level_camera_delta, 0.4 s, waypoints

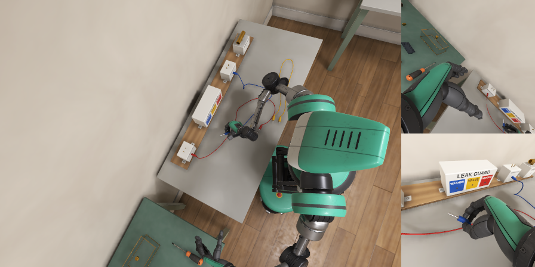R -97 1318 404, -40 90 -14, -31 1 95, 7, tips 15 38 123, 24 61 125, 6 59 124, -10 43 56, -22 42 51. L -175 1042 -137, -15 36 92, 93 -25 25, 96, tips 15 12 123, 21 -106 124, 4 -106 125, -13 -107 122, -28 -104 102. Base. Camera 1402, -19 94 29, 98 20 0

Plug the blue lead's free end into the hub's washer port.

R492499535458537497493t501512496i499493498m500494498r499500500l500500500 L500500500
